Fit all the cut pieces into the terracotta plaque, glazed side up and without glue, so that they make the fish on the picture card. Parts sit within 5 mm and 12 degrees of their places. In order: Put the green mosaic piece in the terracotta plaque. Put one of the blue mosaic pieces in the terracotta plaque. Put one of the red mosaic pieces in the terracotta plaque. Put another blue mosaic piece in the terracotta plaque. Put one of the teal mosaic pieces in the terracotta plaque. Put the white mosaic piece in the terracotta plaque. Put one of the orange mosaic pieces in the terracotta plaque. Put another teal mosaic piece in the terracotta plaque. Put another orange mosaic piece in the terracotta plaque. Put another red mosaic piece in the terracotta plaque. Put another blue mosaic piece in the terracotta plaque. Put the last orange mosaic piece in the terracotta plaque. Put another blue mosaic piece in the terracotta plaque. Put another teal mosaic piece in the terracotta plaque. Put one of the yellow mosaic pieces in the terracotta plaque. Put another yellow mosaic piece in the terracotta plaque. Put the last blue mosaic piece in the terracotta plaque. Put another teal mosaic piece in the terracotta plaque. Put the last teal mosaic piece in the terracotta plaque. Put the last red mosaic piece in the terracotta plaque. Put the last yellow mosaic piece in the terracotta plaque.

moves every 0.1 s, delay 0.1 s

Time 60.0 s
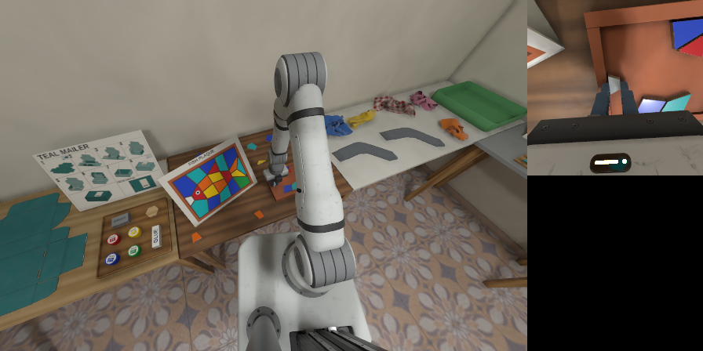C555 R518700369500600501593500538018e523551344

hold
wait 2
R499494499
R497487497500498500521
R489483492500494500500
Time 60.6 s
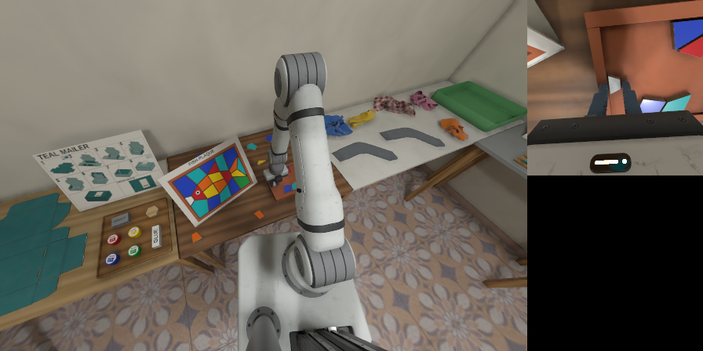C555 R518698369500600501592500538022e523549343

R480485486500489500500
R467491477500482500500
R457496469500477500500
R450499463500472500500
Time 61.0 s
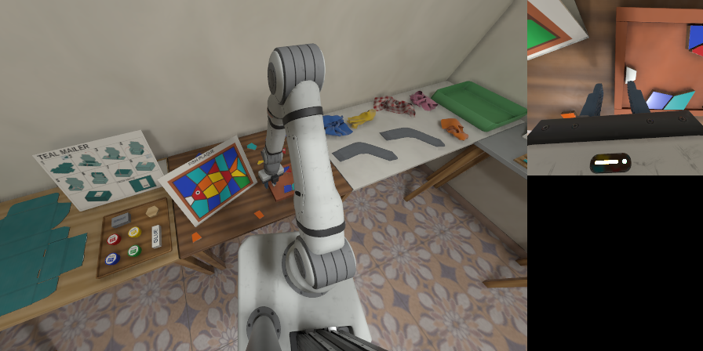C555 R508693362500600501583500555043e514545336

R446499461500470500500
R445500459500469500500
R444500459500469500500
R444500459499469501500
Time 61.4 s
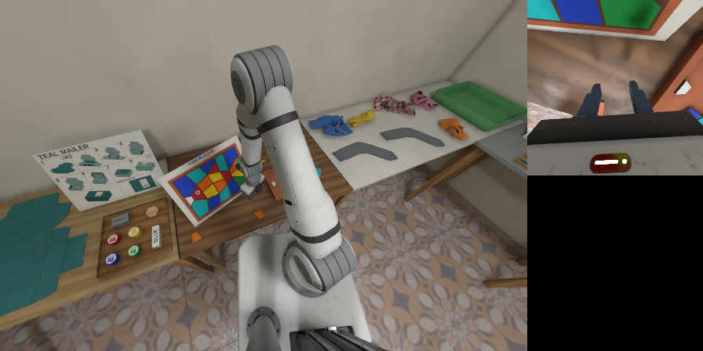C555 R486693346500600501554499584043e496544326

R443500460499469501500
R443500460500469500500
R443500459500469500500
R443499459500469501500
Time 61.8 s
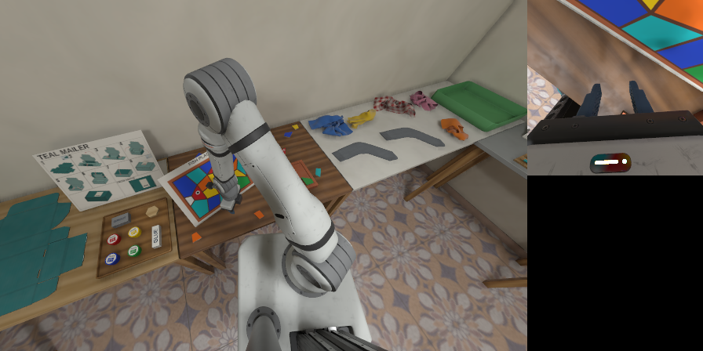C555 R466693332500600501519499598043e484544315

R443499459499469501500
R443500459499469501500
R443501460500469500500
R451505465500473500500
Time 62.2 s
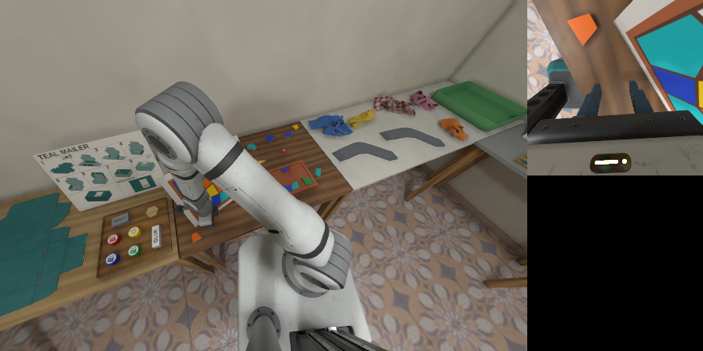C555 R441693313499600501470499595043e469548297

R460509472500478501500
R473511481499486501500
R483508489499491501500
R492504495
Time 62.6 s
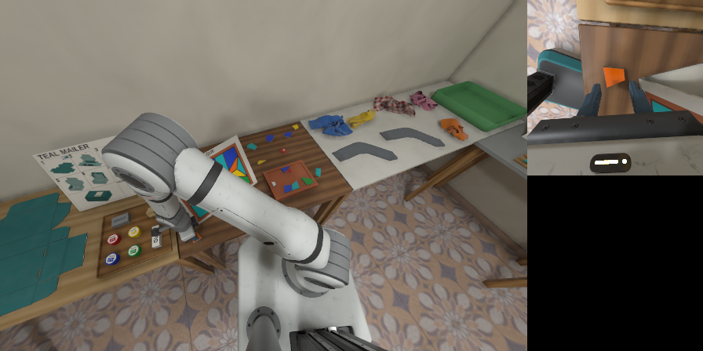C555 R427696303499600501447499585043e463552291

hold
hold
hold
R501507501
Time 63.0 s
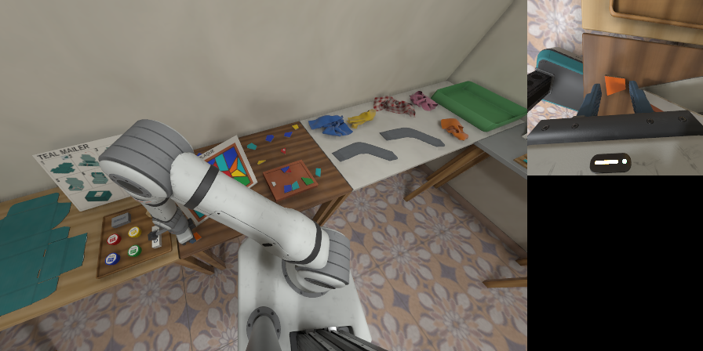C555 R425697302498600500444499583043e462553290

R502514502
R502518502
R501516501
R501511500
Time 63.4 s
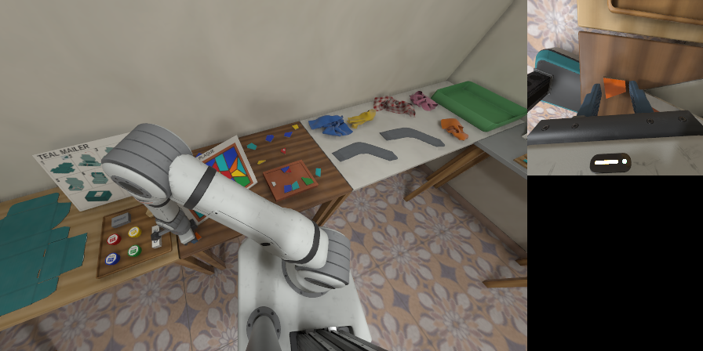C555 R425702302498600500444499583043e460557292

R500506500501500500489
hold
R501500500500500500500
hold
